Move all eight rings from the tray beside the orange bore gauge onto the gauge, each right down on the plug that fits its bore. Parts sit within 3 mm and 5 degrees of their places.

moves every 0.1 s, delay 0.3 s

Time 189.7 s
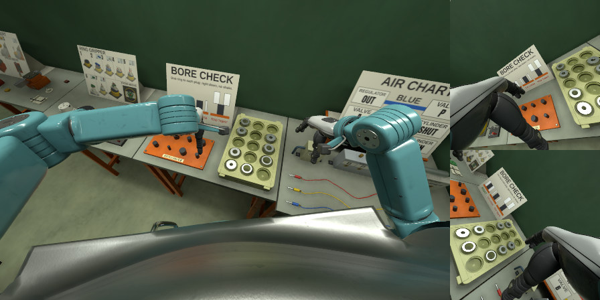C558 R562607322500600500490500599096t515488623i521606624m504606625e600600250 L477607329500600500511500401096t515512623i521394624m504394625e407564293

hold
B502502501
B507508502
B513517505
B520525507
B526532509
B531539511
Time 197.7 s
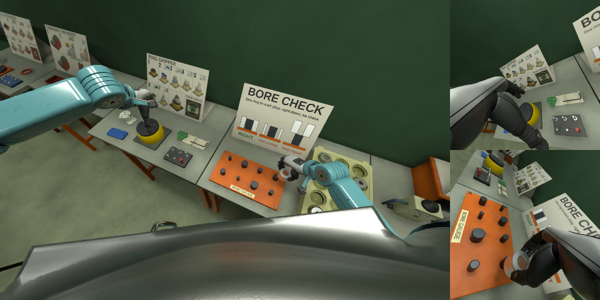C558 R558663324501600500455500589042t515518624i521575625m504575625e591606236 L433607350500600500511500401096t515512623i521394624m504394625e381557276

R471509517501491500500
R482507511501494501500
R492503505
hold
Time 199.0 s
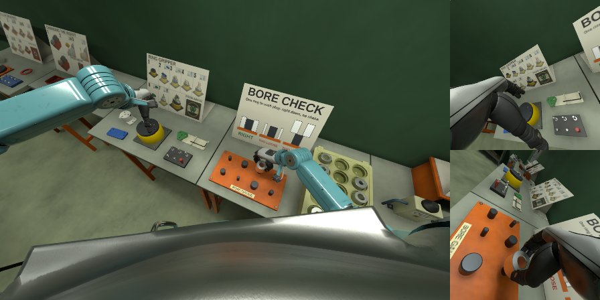C558 R541672334502600501439500579042t515518624i521575625m504575625e582609252 L433607350500600500511500401096t515512623i521394624m504394625e381557276

R499512500t500511498i500493499m500496499
R499506500t500499500i500501500m500501500
R500502500i499502500m500501500
Rt501499500i499502500m500502500
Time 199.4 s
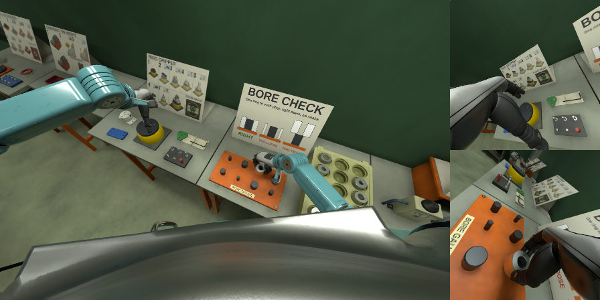C558 R541679335502600501439500579042t515517624i522575625m504575625e580610253 L433607350500600500511500401096t515512623i521394624m504394625e381557276

Rt501499500i500502500m500503500
Rt501495500i500505500m500506500
Rt500494500i500507500m500506500
Rt500496500i500504500m500503500
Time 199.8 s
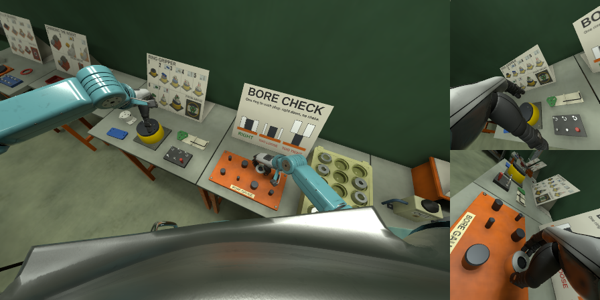C558 R541680335502600501439500579048t515514624i521577625m504577626e580610253 L433607350500600500511500401096t515512623i521394624m504394625e381557276

R500494499t499500500m500501500
R500485499t500502500
R506478493500504500500e505501485
R516475484500510500500e507501471
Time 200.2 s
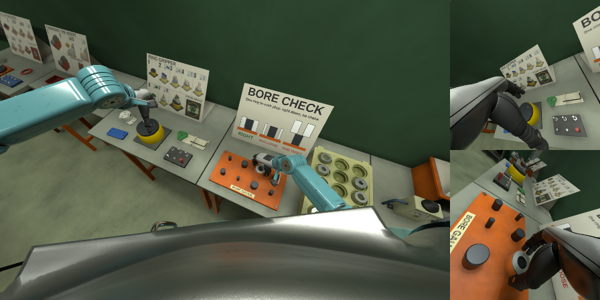C558 R541679335502600501439500579058t515509624i521583625m504582626e581609253 L433607350500600500511500401096t515512623i521394624m504394625e381557276

R525479475500515500500e508500460
R530485469500518500500e505497454
R532491467500519501500e501496452 L500500500
R533493466500519500500
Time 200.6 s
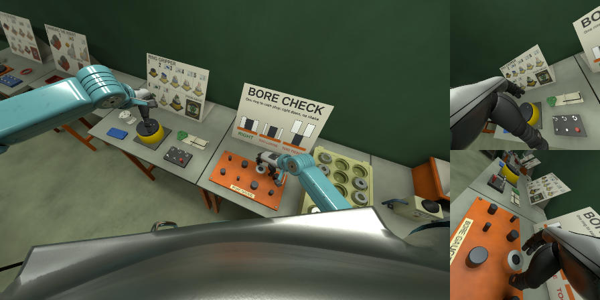C558 R547670329502600501449500586056t515511624i521583625m504582626e584609242 L433606350500600500511500401096t515512623i521394624m504394625e381557276

R533495466499520500500
R533497467499520500500
R533499467500520500500
R533500466500519500500
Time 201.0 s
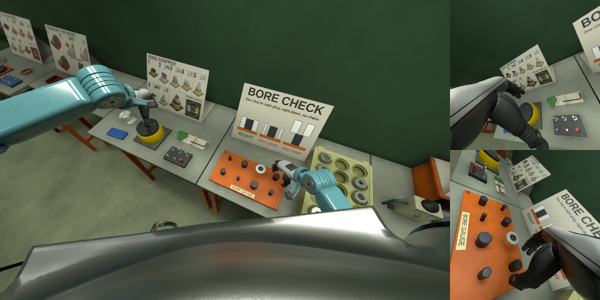C558 R560666315501600500475500597056t515511624i521583625m504582626e583607222 L433607350500600500511500401096t515512623i521394624m504394625e381557276

R533501466500519500500e494485465
R533501467500519500500e501482469
R532503467500520500500e501482472
R532505467499520500500e501482475
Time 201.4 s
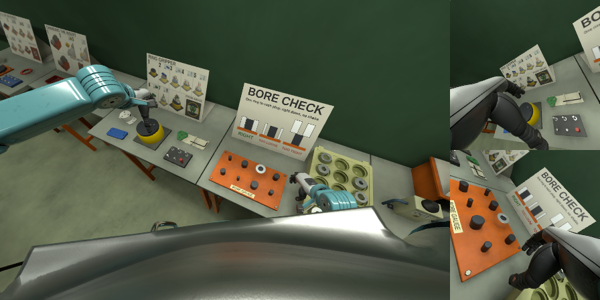C558 R574666301500600500504500600056t515511624i521583625m504582626e579602206 L433606350500600500511500401096t515512623i521394624m504394625e381557276

R529506470499518500500e503483480
R525506475500515500500e502486485
R516505483500509499500e500492490
R507502492500504499500
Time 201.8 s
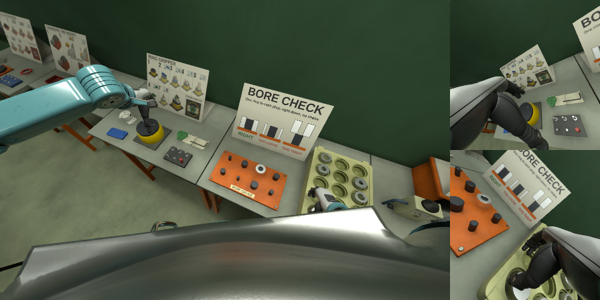C558 R587667287500600500531500595056t515511624i521583625m504582626e580594196 L433607350500600500511500401096t515512623i521394624m504394625e381557276

hold
hold
hold
R500506500
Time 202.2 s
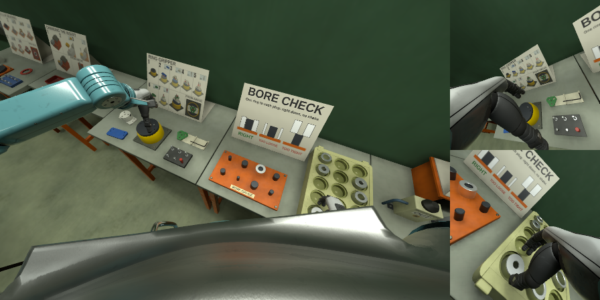C558 R592668283500600500539500592056t515511624i521583625m504582626e580592193 L433606350500600500511500401096t515512623i521394624m504394625e381557276

R499511500t500503500i500497500m500497500
R499512501t500505500i500495500m500495500
R500511501i500495500m500495500
R500509500t500504500i500495500m500495500
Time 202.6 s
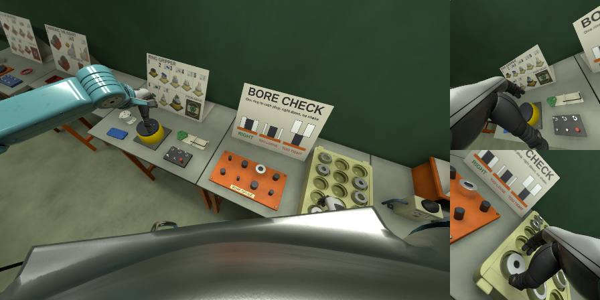C558 R591671283500600500539500592055t515512624i521582625m504582626e579593194 L433606350500600500511500401096t515512623i521394624m504394625e381557276

R500506500t500499500i500495500m500494500
Ri500495500m500494500
Rt500508499m500498499
Rt502525495i500488497m500494497
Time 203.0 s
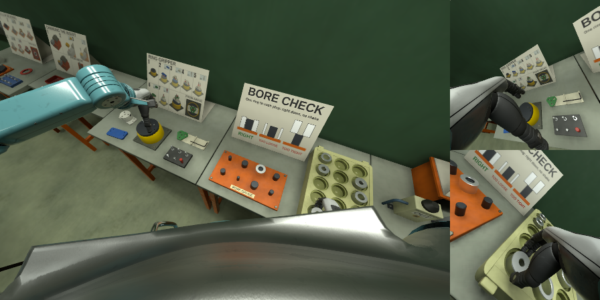C558 R591674283500600500539499592046t515515625i521576625m504576626e579594195 L433606350500600500511500401096t515512623i521394624m504394625e381557276

Rt503539489i499479494m501490496
Rt504540487i499476493m501487496
R500499500t503540487i499474492m501485496
R500495500
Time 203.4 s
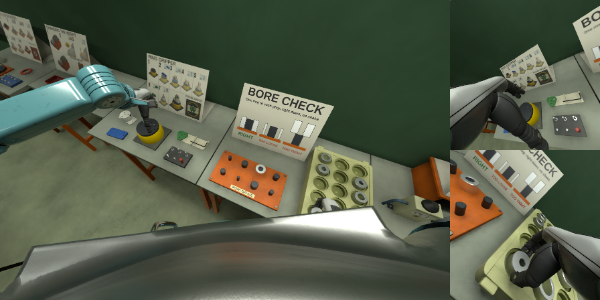C558 R591674283500600500539500592042t516517624i521574625m504575625e579594195 L433606350500600500511500401096t515512623i521394624m504394625e381557276

R500487500
R500477500
R493472504500497500500
R481471511500492500500
R468478517500487500500
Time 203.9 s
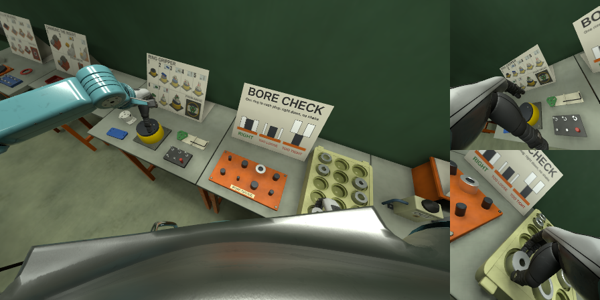C558 R591671282500600500539500592042t515517624i521574625m504575625e579593193 L433606350500600500511500401096t515512623i521394624m504394625e381557276

R459488522500484500500
R455496524500482500500
R454498525500482501500
R454499524500482501500
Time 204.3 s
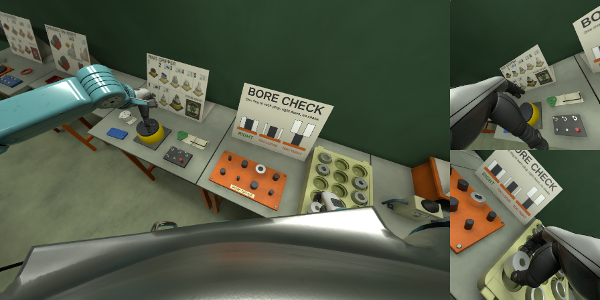C558 R582662287501600500527500596042t515517624i521574625m504575625e583593196 L433606350500600500511500401096t515512623i521394624m504394625e381557276

R454498524500481500500
R454498524500481500500
R454498524500482501500
R454499524500482501500
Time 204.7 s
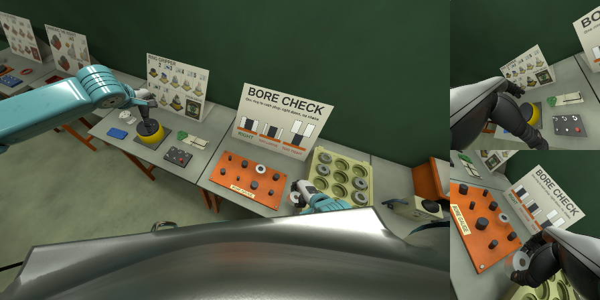C558 R563662298500600500501500600042t515517624i521574625m504574625e585600207 L433606350500600500511500401096t515512623i521394624m504394625e381557276

R454499524500482501500
R454501525501482500500
R454503525501482500500t505540486
R455507524500482501500
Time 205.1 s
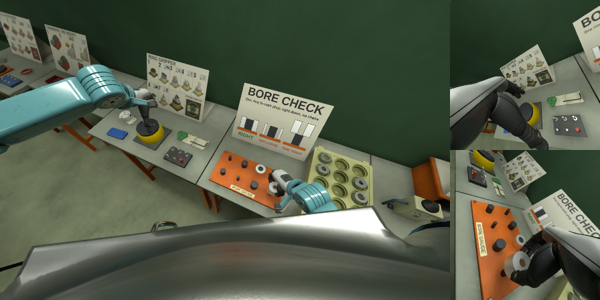C558 R543662308500600500474501597042t515517624i521574625m504575625e584607223 L433606350500600500511500401096t515512623i521394624m504394625e381557276

R456510523500482501500
R462511520500485501500
R470511515500488501500
R481508509500493501500
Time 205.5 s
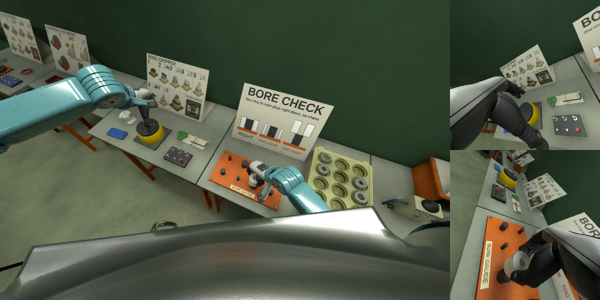C558 R524665318501600500450500587042t516517624i521574625m504574625e578611242 L433606350500600500511500401096t515512623i521394624m504394625e381557276

R492503504500497500500
hold
hold
hold
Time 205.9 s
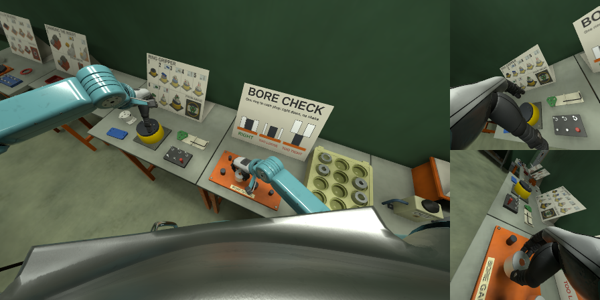C558 R514669324500600500438500578042t516517624i521574625m504574625e574612250 L433607350500600500511500401096t515512623i521394624m504394625e381557276

R499503500502500500500
R499508500503500499500
R499512499
R499514500
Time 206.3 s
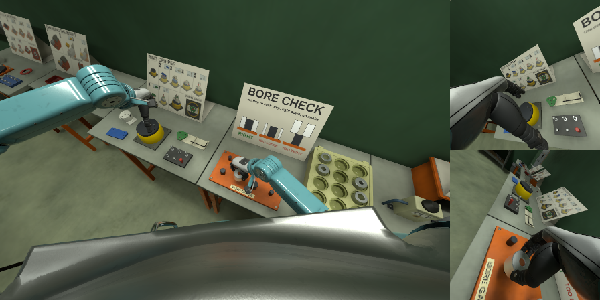C558 R513670324501600501437500578042t516517624i521574625m504574625e573612250 L433607350500600500511500401096t515512623i521394624m504394625e381557276

R500516500
R500517500t502531492i499480495m500489497
R500512500t500511498i500493499m500496499
R500506500t500499500i500501500m500501500
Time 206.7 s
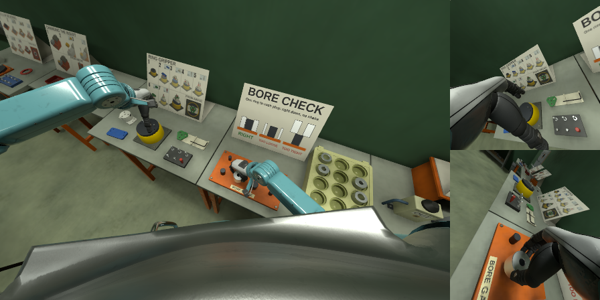C558 R513676324502600502437499578042t516517624i521574625m504574625e572612250 L433606350500600500511500401096t515512623i521394624m504394625e381557276

Rt500499500i500501500
R500501499t500499500i500502500m500502500
Rt500499500i500502500m500502500
Rt500495500i500506500m500506500
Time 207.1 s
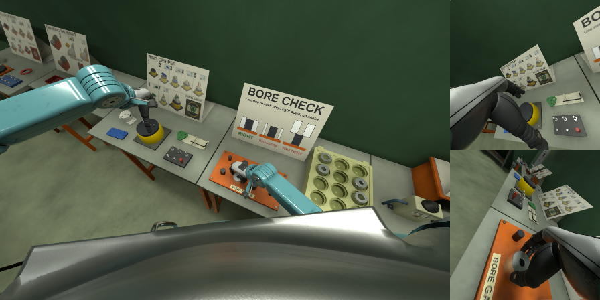C558 R513680324501600502437499578047t516514624i521576625m504576626e571612251 L433606350500600500511500401096t515512623i521394624m504394625e381557276

Rt500493500i500507500m500507500
R500500500t499496500i500504500m500504500
R500494500t499500500
R501486500
R510479501500501500500t500502500
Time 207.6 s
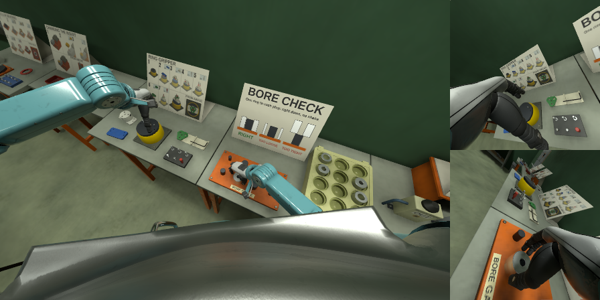C558 R513680324501600502437499578059t516509624i522583625m504583626e571612250 L433606350500600500511500401096t515512623i521394624m504394625e381557276

R521475502500503500500
R536478503499505500500
R546484503499507500500
R552489505500508500500
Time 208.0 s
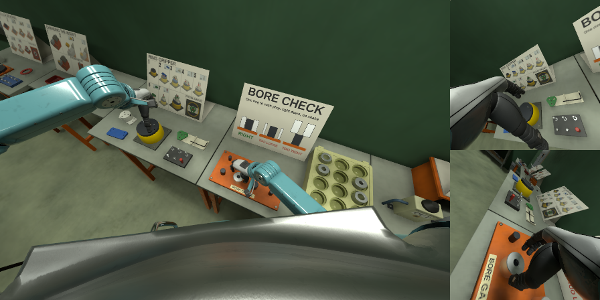C558 R517672325501600503439499579057t515511624i522583625m504583626e575612249 L433607350500600500511500401096t515512623i521394624m504394625e381557276

R553493504500508500500
R553495504500508500500
R553497505499508500500
R553498505499508501500
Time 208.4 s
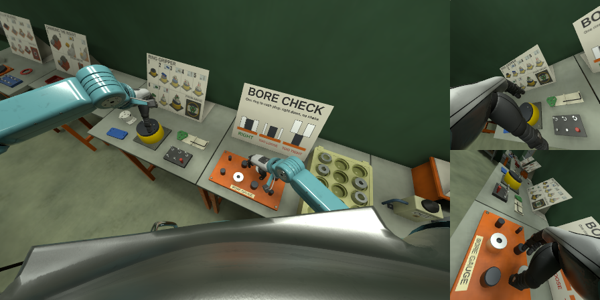C558 R538667326501600502448499585057t515511624i522583625m504583626e588607245 L433606350500600500511500401096t515512623i521394624m504394625e381557276

R553499505500508501500
R553500504500508500500
R553501504500508500500
R553500505500508500500
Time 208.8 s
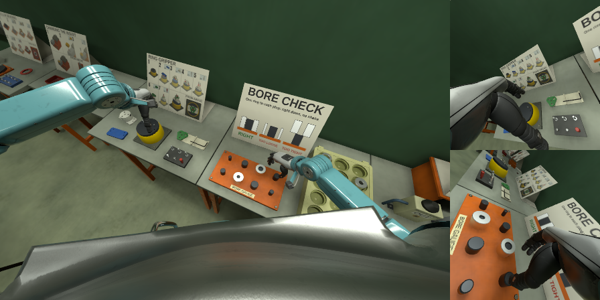C558 R560666328500600501458499591057t515511624i522583625m504583626e600601243 L433606350500600500511500401096t515512623i521394624m504394625e381557276

R554500504499508500500
R554501504499508500500
R553502504500508500500
R552503505500507499500
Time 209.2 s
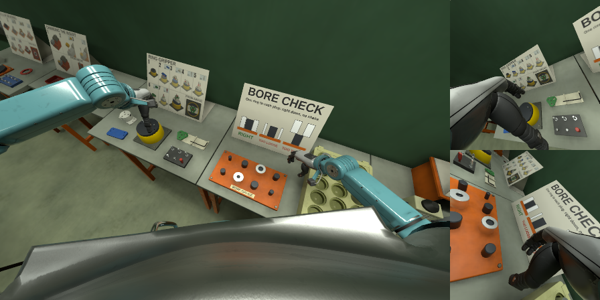C558 R582666330500600501469499595057t515511624i522583625m504583626e609593242 L433606350500600500511500401096t515512623i521394624m504394625e381557276

R551505504500507499500
R543506504500507500500
R533505503500505500500
R520503502500503500500
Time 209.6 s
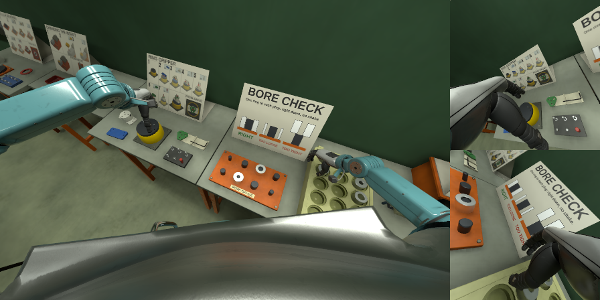C558 R604667332500600500479500598057t515511624i522583625m504583626e616586245 L433606350500600500511500401096t515512623i521394624m504394625e381557276

hold
hold
R500500500
hold
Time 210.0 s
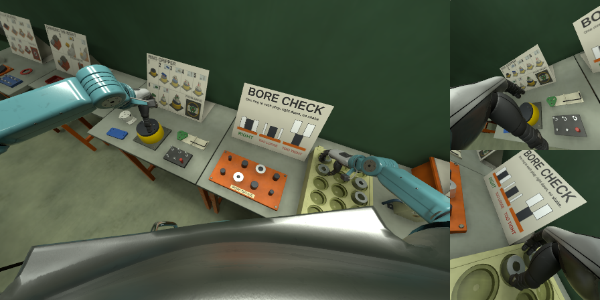C558 R614668332500600500484500599057t515511624i522583625m504583626e617585247 L433606350500600500511500401096t515512623i521394624m504394625e381557276

hold
R500506500
R500512501t500503500i500497500m501497500
R500513501t500505500i500495500m501495500
R501511500i500495500m500495500
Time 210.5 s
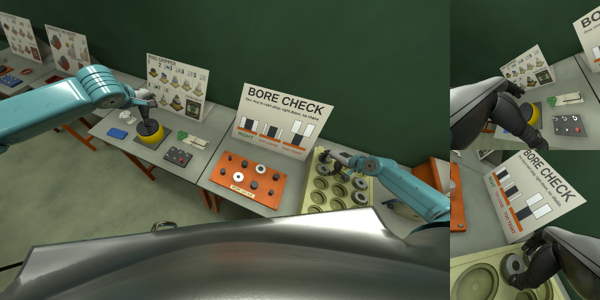C558 R614669332500600500484500599057t515511624i522583625m504583626e616585247 L433606350500600500511500401096t515512623i521394624m504394625e381557276

R500508500t500504500i500495500m500494500
R500506500t500499500i500495500m500494500
R500503500i500495500m500494500
Rt500501500i500499500m500499500
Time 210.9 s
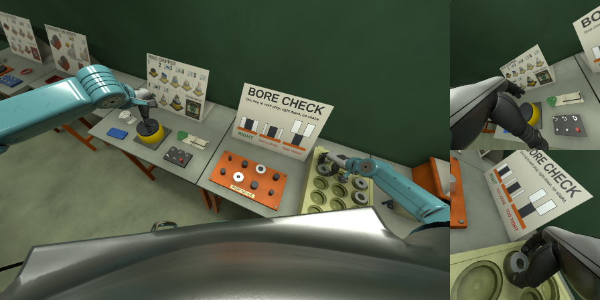C558 R614674332500600500484500599047t515515624i521577625m504577626e614588249 L433606350500600500511500401096t515512623i521394624m504394625e381557276

Rt501517497i499492498m500496498
Rt502532493i499483496m500491497
Rt503541487i499475492m500486495
hold
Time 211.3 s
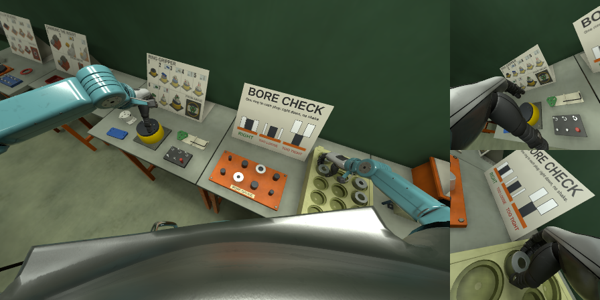C558 R614675332500600500484500599045t515515624i521574625m504574626e614588249 L433607350500600500511500401096t515512623i521394624m504394625e381557276

Rt503540487i499473492m501484495
R500496501
R500491501
R500481501
R498474500
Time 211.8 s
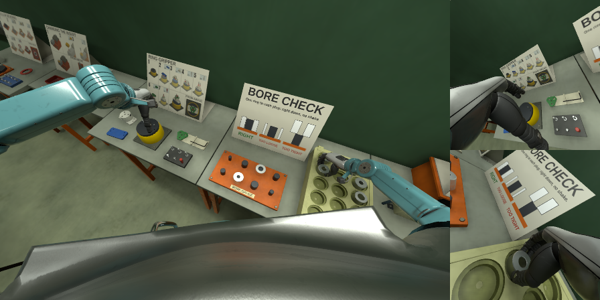C558 R614675332500600500484500599042t515517624i522574625m504574625e614588249 L433606350500600500511500401096t515512623i521394624m504394625e381557276

R486471494500497500500
R472474488500494500500
R459483484500491500500
R452493481500489500500
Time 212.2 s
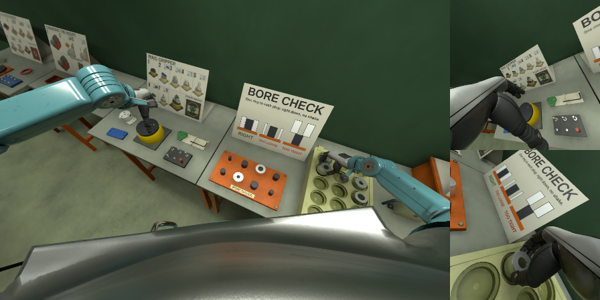C558 R613667332500600500484500599042t514517624i522573625m504574625e618583245 L433606350500600500511500401096t515512623i521394624m504394625e381557276

R449498479500489500500e492510485
R449499479499489501500t505541486e490512486
R450499480500489501500e490512489
R450501479500488500500
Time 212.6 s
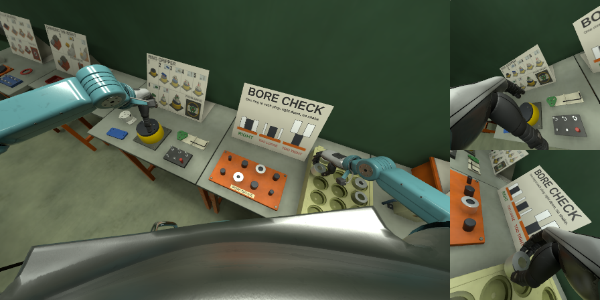C558 R596662325501600500470500596042t514517624i522573625m504574625e618583238 L433606350500600500511500401096t515512623i521394624m504394625e381557276

R450503479500489500500
R450505480500489501500
R451509480500489501500
R455511482500490500500
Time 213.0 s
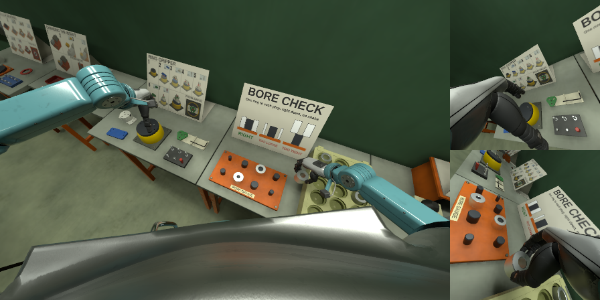C558 R575662316501600500455500590042t515517624i522573625m504574625e613589234 L433607350500600500511500401096t515512623i521394624m504394625e381557276

R463512485500492500500
R473511489500494500500
R486506494
hold
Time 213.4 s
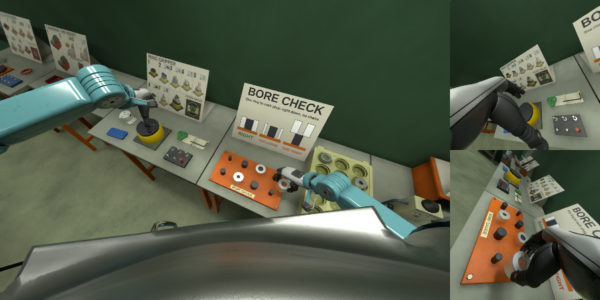C558 R555667309500600500443500582042t515517624i522573625m504574625e605596232 L433606350500600500511500401096t515512623i521394624m504394625e381557276

hold
R500503500
R499508500
R499513501t506541486
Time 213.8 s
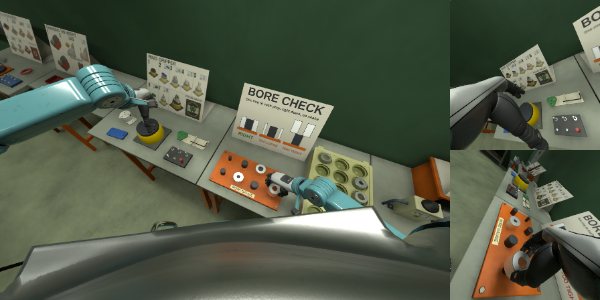C558 R550669306501600500440500580042t515517624i522573625m504574625e603597232 L433606350500600500511500401096t515512623i521394624m504394625e381557276

R500515501
R500516500
R500517499t503532492i498480495m500489497
R500513499t500511498i499493499m500496499
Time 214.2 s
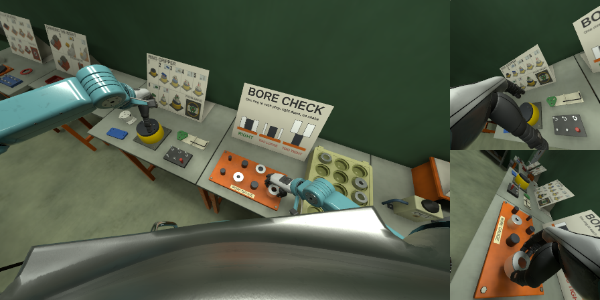C558 R550674307500600500440500580042t516517624i522573625m504574625e602599233 L433606350500600500511500401096t515512623i521394624m504394625e381557276

R499507499t499500500i501500500m500501500
R499502499t500499500i501501500
Rt500499500i500502500m500502500
Rt500499500i500502500m500502500
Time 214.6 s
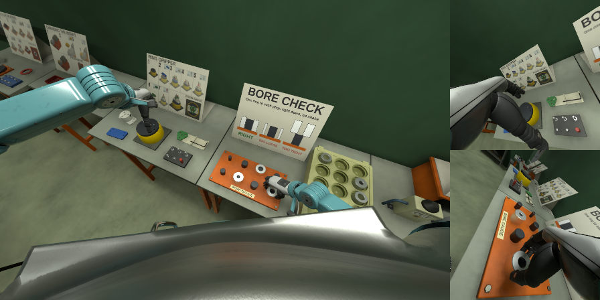C558 R550680307500600500440500580043t516516624i522574626m504574626e600600234 L433607350500600500511500401096t515512623i521394624m504394625e381557276

Rt500495500i500505500m501505500
Rt500494500i499507500m501508500
Rt500497500i499505500m500505500
R500494500
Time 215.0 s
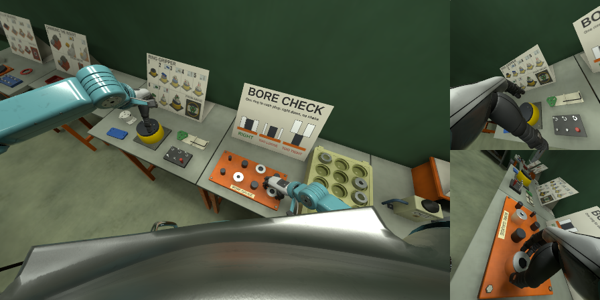C558 R550680307500600500440500580050t516513625i523577626m504578626e600600234 L433607350500600500511500401096t515512623i521394624m504394625e381557276

R501485500t500502500
R509478505500502500500
R521475512499507500500
R534478519499512500500
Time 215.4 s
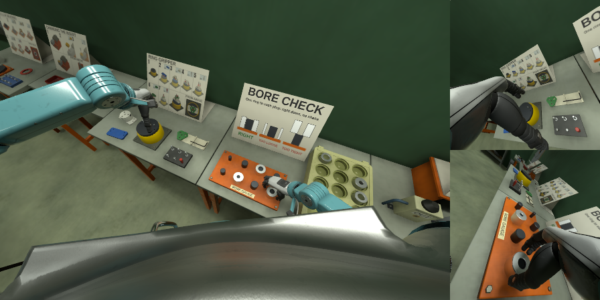C558 R550677307500600500440500580058t516510625i522582626m504583626e601600233 L433607350500600500511500401096t515512623i521394624m504394625e381557276

R544484524500515500500
R548490525500517500500
R550493525500517500500e505496503
R550495525500517500500e503498505
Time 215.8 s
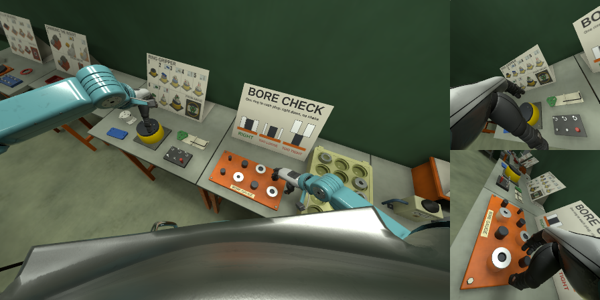C558 R563668314500600500452500588056t516511625i522582626m504583626e606595233 L433606350500600500511500401096t515512623i521394624m504394625e381557276

R550497526501517500500
R550499527501518499500
R550499528500518499500
R549500528500517500500
